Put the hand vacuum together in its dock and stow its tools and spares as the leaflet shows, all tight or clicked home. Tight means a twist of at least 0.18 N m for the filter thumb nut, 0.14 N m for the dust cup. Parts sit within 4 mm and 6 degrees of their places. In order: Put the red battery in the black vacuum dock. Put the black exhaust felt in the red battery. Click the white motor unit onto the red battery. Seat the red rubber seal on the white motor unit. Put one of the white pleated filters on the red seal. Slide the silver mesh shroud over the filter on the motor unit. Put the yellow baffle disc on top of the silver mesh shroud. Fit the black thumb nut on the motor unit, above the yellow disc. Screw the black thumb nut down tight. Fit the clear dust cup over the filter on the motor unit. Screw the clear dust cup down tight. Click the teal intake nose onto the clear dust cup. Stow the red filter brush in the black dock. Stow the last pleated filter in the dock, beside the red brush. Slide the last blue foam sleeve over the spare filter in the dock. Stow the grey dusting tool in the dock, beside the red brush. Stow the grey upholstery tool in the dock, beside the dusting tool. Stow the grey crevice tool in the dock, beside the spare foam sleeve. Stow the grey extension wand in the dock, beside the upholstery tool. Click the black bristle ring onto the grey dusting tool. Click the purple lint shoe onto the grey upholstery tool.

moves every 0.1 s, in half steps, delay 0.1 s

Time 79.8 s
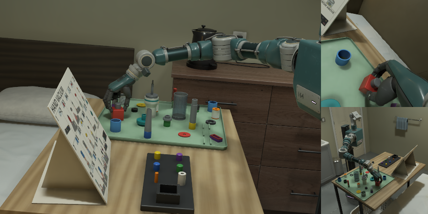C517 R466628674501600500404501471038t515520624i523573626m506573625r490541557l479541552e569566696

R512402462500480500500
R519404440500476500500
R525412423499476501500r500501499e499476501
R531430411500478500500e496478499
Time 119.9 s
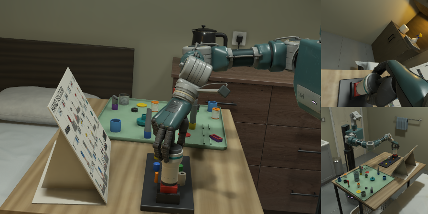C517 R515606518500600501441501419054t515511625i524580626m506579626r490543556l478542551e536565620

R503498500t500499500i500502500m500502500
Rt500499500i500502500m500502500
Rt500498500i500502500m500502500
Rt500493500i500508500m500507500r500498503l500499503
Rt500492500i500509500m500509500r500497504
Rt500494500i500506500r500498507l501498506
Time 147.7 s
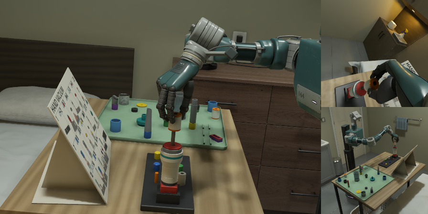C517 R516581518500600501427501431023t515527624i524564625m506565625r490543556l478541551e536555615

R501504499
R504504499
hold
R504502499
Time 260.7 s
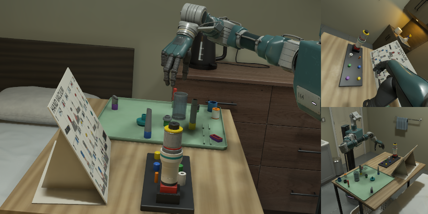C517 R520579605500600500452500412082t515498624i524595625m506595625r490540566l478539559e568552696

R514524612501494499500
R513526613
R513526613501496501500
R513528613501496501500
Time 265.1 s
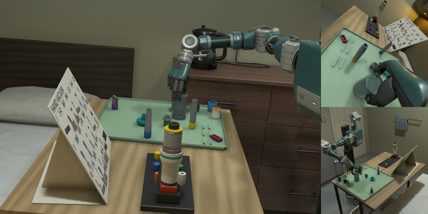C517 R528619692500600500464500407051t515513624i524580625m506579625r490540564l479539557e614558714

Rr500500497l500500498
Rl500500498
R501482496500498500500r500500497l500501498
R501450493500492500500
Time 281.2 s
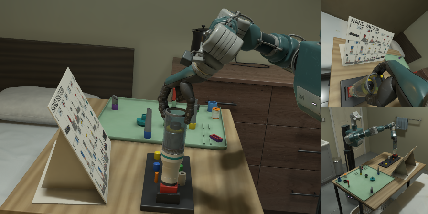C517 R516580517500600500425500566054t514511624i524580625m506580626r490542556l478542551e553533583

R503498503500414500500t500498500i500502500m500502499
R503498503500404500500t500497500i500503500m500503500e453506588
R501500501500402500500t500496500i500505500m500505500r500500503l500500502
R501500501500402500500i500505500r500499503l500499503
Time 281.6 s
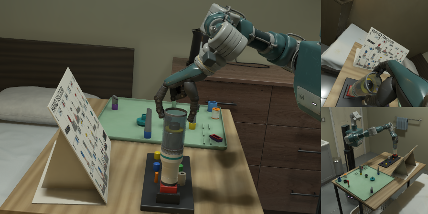C517 R516580518500600501401500515059t514509624i524584625m506583626r490542556l478542551e544532600

R503500500500402500500i500503500r500499507l501498506
R503498500499402499500t501500500i499500500r500499505l500499503e473526582
R501500501499402499500i500499500l501498503
R501500501497402500500m501500500r500500502l500499503
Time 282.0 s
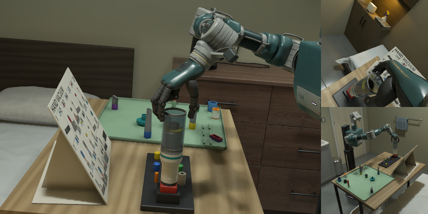C517 R516580518500600501414501449065t515507624i524587625m506586626r490541563l478540556e539537616

R501502501499428501500r500500502
Rr500500502l500500502
R503500497499496499500r500500502
hold
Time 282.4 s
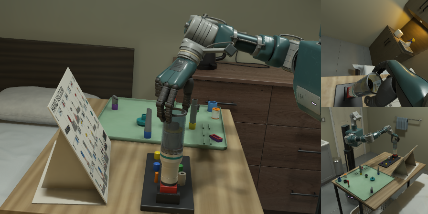C517 R516580518499600500441500419064t515507624i524586625m507586626r490541565l478539559e537542621

hold
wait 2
Rt500501500m500499500
R503500497501502501500t500505500i500495500m500495500
hold
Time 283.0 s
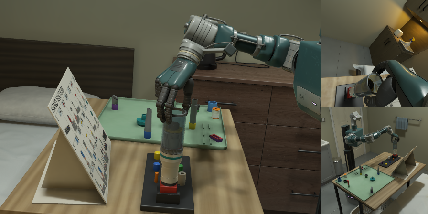C517 R516580518500600499440500420064t515508624i524586625m507586626r490541566l478539560e537542621

R504498499500502500500t500505500i500495500m500495500
R503498500500508500500t500504500i500495500m500499500
R503500500500536500500t500504500i500495500e507478484
R504500499501568499500t500502500i500499500m500498499
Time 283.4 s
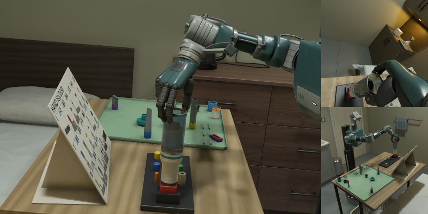C517 R516580518500600500438500422055t515512624i524581625m507582626r490541566l478539560e537541620

R506500497501590499500t501507500i499497500m500495499r500500498l500500499
R504500496500596500500t502513499i499494500m499492499r500500497l501500497
R503500497501598501500t502515498i499493499e527474418
R501500499501598501500t502515498i499492499m500491498r500500497l501501497
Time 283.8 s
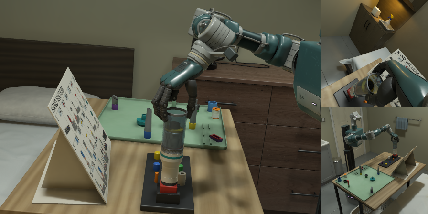C517 R516580518500600499404500472052t515513625i524580626m506581625r490541564l479539558e541534607

R501500499501596499500r500500497l501501497
R503500500501596499500i499492499e538504406
R503500500501598499500r500500497l500500498
R506500500501592501500
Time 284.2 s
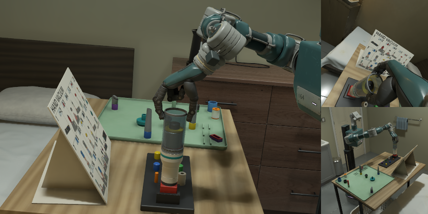C517 R516581518500600500407501537052t512514624i525580625m507581625r490540561l479540554e549534590

R506500500501560501500t507515498r500501497l500500498
R506500503501526499500
Ri499497500m498489498r499501498l500501498
hold
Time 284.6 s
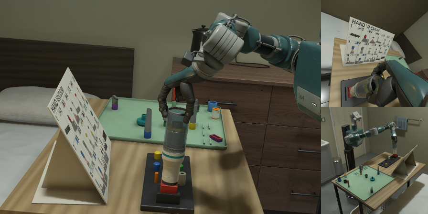C517 R516580517500600500426500567048t514516624i524576625m508581625r491541558l479540552e552536582

hold
Rr500501499l500501499
Rt503506500i500499500m499494500
R501502501500500500500t499500500i501500500m501500500r500500501l500499500
R501500501500482500500t500499500i500501500m500501500r500499501l500499501
R501500501500450500500t500499500i500502500m500502500e475484548
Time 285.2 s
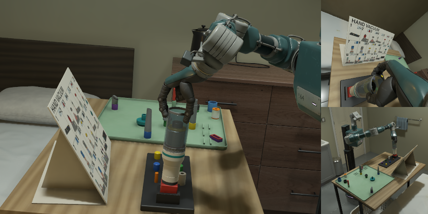C517 R516580517500600500425500566049t514515624i524576625m507582625r490542556l478541551e552536582

R501500501499422501500t500498500i499503500m500502500
R501498504499412501500t499497500i500503500m500503500
R503498503500410500500t500493500i500508500m500506500r500500502l501499502
R503498503500408500500t500492500i500508500m499504500r500500504l501498503e467502585
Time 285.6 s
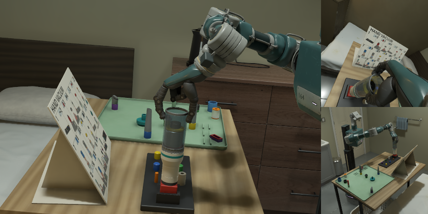C517 R516581518500600500402500521056t514512624i524580625m507585625r490541557l478540552e545533598

R503498500500408500500t501495500i499507500m499501500r500499503l501499505
R501498501497408500500t500499500i500503500m499498500r500498504
R503498500497430500500t500501500i500499500m500498500r500498503l500500502
R501500501t500501500r500500502l500500502
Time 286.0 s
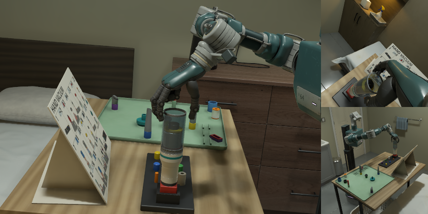C517 R516581518500600501406500466067t515506624i524588625m506588625r490540561l479539556e540535610

R503498497500494500500r500500502
R503500497500504500500l500500502
Rr500500502
Rr500501501
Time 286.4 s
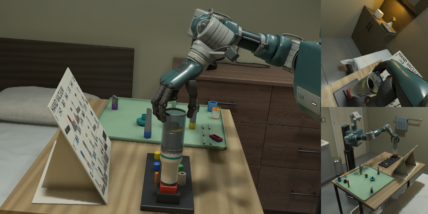C517 R516581518500600500412500453065t515507624i524586625m506587625r490539565l478539559e539536614

Rr500501501
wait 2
Rt500506500i500494500m500495500
hold
Ri500494500m500495500
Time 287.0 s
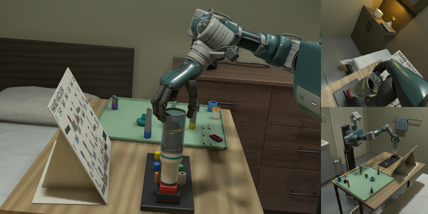C517 R516581518500600500411500453059t515510624i524584625m506584626r490540566l478539559e539536614

Rt500504500i500501500m500495500
Rt500499500m500495500
Rt500502500i500498500m500499499
Rt501508500i499494500m500497499r500500498l501500499
Rt501515499i499492500m500495499r500500497l501501497
R503498500500518500500t501515499i499493500m500493499e505490483
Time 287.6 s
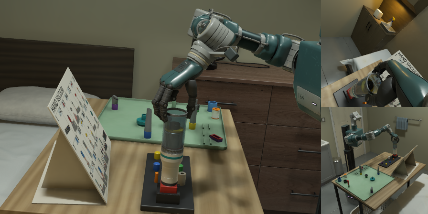C517 R516581518500600500411500453054t515512624i524581625m506581625r490540565l478539559e539536614

R503500500500552500500t501514498i500491499m500492498r500500497l501500497
R503498497500560500500t502514498m500491498r500500497l500500498
R504500496501538501500t505514498i499492499m499491498l500500498
Rt509514498m499490498r500500497l500500498
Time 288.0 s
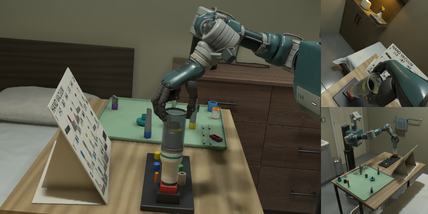C517 R516581518500600500403500477051t510515624i525579625m507582625r490540561l479539555e541534608

R503498503500504500500
Rt511514498m498490498r500501497l500501498
hold
Rt508511500i498496500m499492499
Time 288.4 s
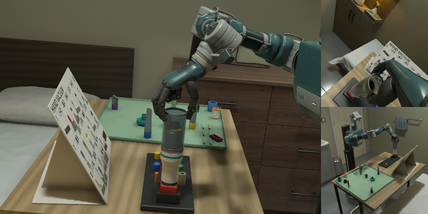C517 R516581517500600500402500482050t511515624i525578625m507582625r490540558l479540553e542534606

Rt502503500i499499500m500497500r500499501l500499500
R501498501t499500500i500501500m501500500l500499501
R501498501t499499500i500501500m500501500
Rt499498500i500502500m500502500
R503498500t500498500i500503500m500502500
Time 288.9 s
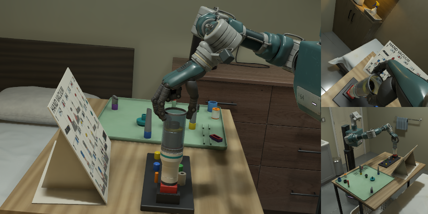C517 R516580518500600500402500483053t510513624i525580625m508583626r491540559l478540553e542534606

Rt501494500i500506500m500505500r500500501l501500501
Rt503494500i500507500m499505500r500500503l501500504
Rt503495500i499505500m499503500r500500503
Rt503498500m499500500l500500503
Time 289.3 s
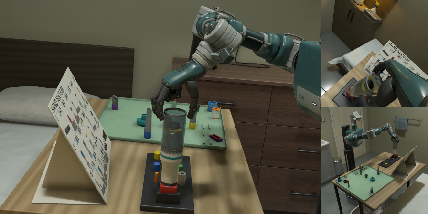C517 R516580518500600500401500483065t512507624i525587625m507588626r491540561l479539556e542534606

R503484500t502495500i499504500m499503500r500500502l500500502
R503458500t501493500i500506500m500506500r500500502l500500502e508476497
R500436517t501494500r500500502
R495430548500498500500i500503500r500500502l500500501
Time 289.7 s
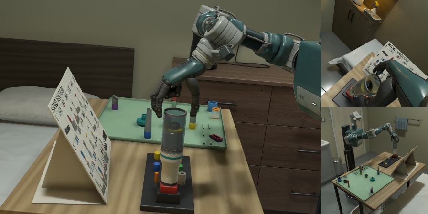C517 R516575518500600500401500483076t514501624i524592626m506593626r491540563l479539558e543530607

R488446584
R484472605500496500500r499500502
R484496613r499501501e489502612
R486510615500496500500e494510615
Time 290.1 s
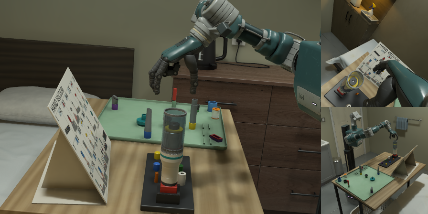C517 R514567531500600500402500482080t515499624i524594626m507594626r490540565l479539559e541527620

R484516613e500516615
R486522612501496499500e506526612
R484526611e513528607
R486530609e520530606
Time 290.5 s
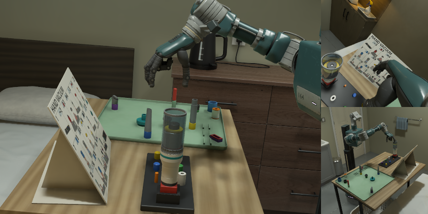C517 R510570557500600500402500479080t515499624i524594626m507594626r490540566l479539559e542532649

R486530609501498501500
R487532608501496501500
R486534606
R486536606501496499500
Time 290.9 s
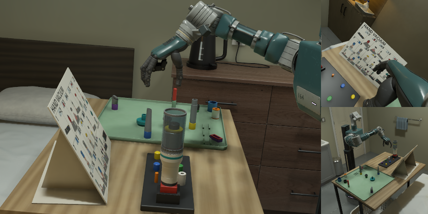C517 R507576577500600500403500477080t515499624i524594626m507594626r490540566l479539559e546537665

R484538608e552536590
R484538608500496500500e560536590
R486540606e563534581
R487542605500498500500
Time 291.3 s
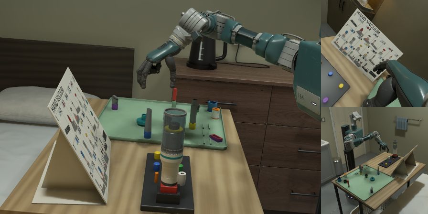C517 R503584601500600500403500474080t515499624i524594626m507594626r490540566l479539559e559546687

R487544605501498501500
R487546605501496501500
R487546605
R486548603500498500500
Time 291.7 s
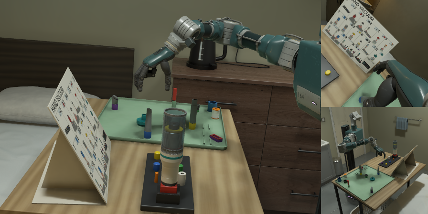C517 R500592620500600500404500473080t515499624i524594626m507594626r490540566l479539559e569551697

R487550602500498500500
R486552601500496500500
R487554599
R487558596501498501500
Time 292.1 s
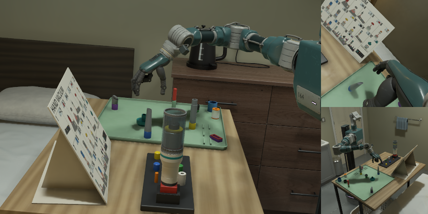C517 R496604643500600499405500470080t515499624i524594626m507594626r490540566l479539559e584557706

R490564591501498501500
R491568584501496499500
R492564568
R495556545501498501500
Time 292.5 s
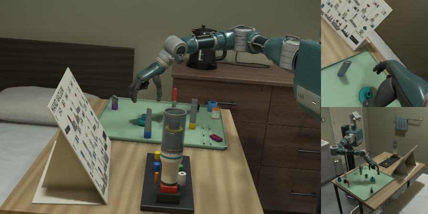C517 R494617661501600500405501468080t515499624i524594626m507594626r490540566l479539559e589559708

R499540521
R501518507
hold
hold
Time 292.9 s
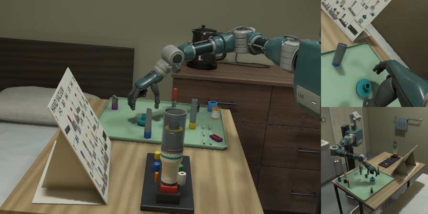C517 R493624665500600500405500468080t515499624i524594626m507594626r490540566l479539559e589559708

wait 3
R501498496
hold
hold
R503498497
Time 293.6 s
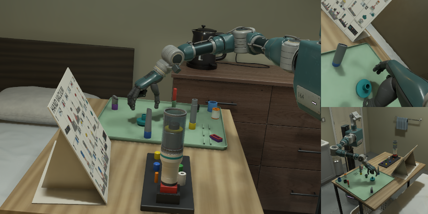C517 R493624665500600500405500468080t515499624i524594626m507594626r490540566l479539559e589559708

hold
R504502499t500504500i500498500m500498500
R504526501t500506500i500496500m500495500
R506552503t500506500i500496500
R504560501t500506500i500496500m500495500
R503548500t500506500i500496500m500495500
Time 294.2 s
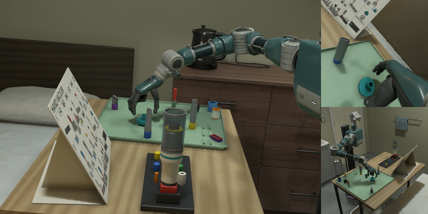C517 R493630665500600500405500468070t515505624i524590626m507590626r490540566l479539559e589560708

R503532497t500505500i500495500m500495500
R503520497t500505500i500495500m500495500
R504510499500500500500t500505500i500495500m500495500
Rt500504500i500495500m500495500
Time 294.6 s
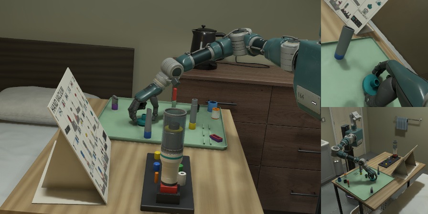C517 R493637665500600500405500468056t515512624i524584625m507583626r490540566l479539559e587561707

Rt500504500i500495500m500494500
Rt500504500i500495500m500494500
Rt500499500i500495500m500500499
Rt500505500i500498500m500498499
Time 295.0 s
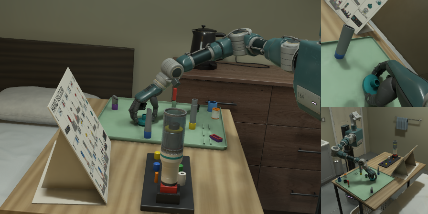C517 R493637665500600500405500468051t515513624i524579626m507579626r490540566l479539559e587561707

Rt501514498i499495499m499494498r500500498l500500498
Rt501524496i499491499m499489498r500500497
Rt501524495i499490498m499488497l501500497
Rt501524495i499488498m500487497r500500497
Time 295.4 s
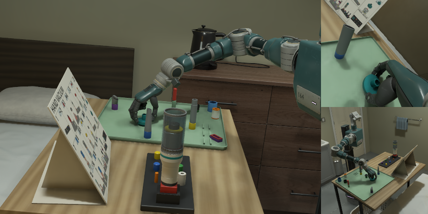C517 R493637665500600500405500468048t515515624i524579625m506579625r490540563l479540557e587561707

Rr500500497l501501498
Rt502523496l501501498
Rr500500497l500500498
R501482496l500500498
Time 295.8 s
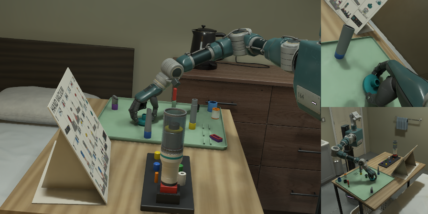C517 R493637665500600500405500468048t515515624i524578625m506578625r490540560l479540554e587561707

R503452494500498500500
R503418489500496500500t501524495r500501498l500501498
R504398479500496500500
R507390467500496500500
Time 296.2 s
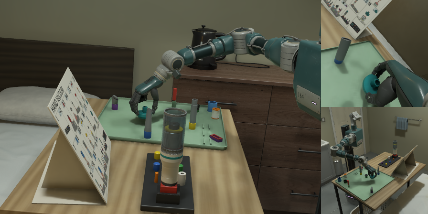C517 R493624664500600500406500466048t515515624i524578625m506578625r490541558l478541552e589560708

R508392455500496500500r500501499l500501499
R511396443500494500500
R512402433
R512408425500496500500r500501499
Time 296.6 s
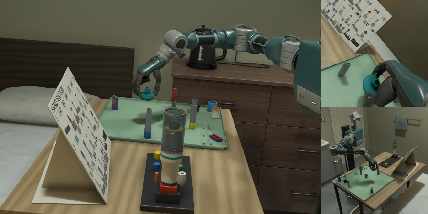C517 R495603654500600500407500463048t515515624i524578625m506578625r490542557l478542551e587558707

R513416418500494500500
R514422411
R514428405499496499500e454464472
R516434401499496499500e452454469
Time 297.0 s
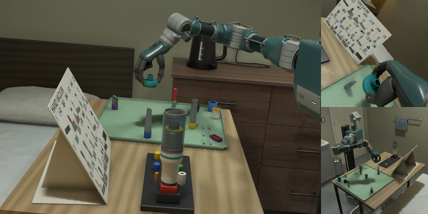C517 R498588637500600500408500460048t515515624i524578625m506578625r490542556l478542551e579554703

R516440398500494500500e449458464
R520448394500494500500
R519452392500494500500
R519456392500496500500
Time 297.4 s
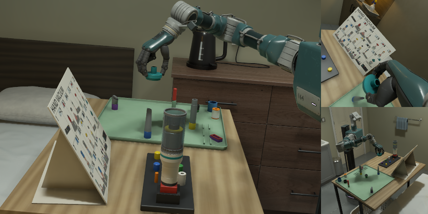C517 R501577616500600500410500457048t515515624i524578625m506578625r490542556l478542551e567547695

R518460389500496500500
R518464387500496500500
R518468387499494501500
R518472387499494501500e450466426
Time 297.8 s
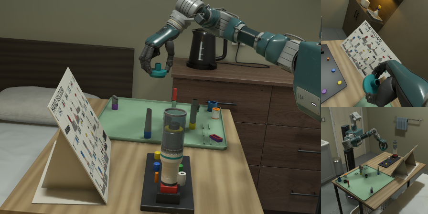C517 R504570594500600500411500454048t515515624i524578625m506578625r490542556l478542551e556540681

R520474385e454462421
R520478385499496499500e457464413
R521482384500494500500e461474411
R520484385500494500500e465478407
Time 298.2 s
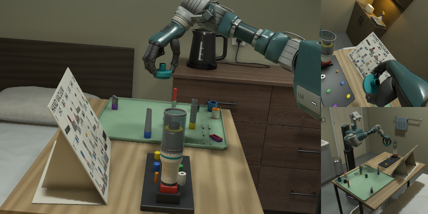C517 R507566575500600500412500452048t515515624i524578625m506578625r490542556l478542551e549534668

R520486385499496501500e471476404
R520490385499496501500e476478401
R521494384500494500500e482484398
R520498382e486490394
